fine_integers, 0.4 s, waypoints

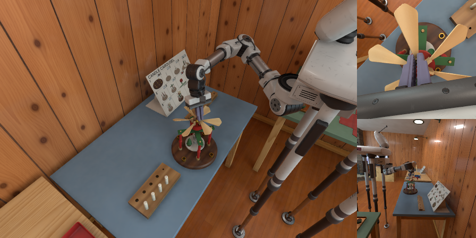R 541 212 290, -27 12 -96, 49 87 -3, 5. Base. Camera 228 832 990, 40 -57 -72, -81 -58 0
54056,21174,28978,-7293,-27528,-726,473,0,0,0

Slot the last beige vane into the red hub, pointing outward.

54060,21181,27932,-7289,-27527,-734,0,1,6,0
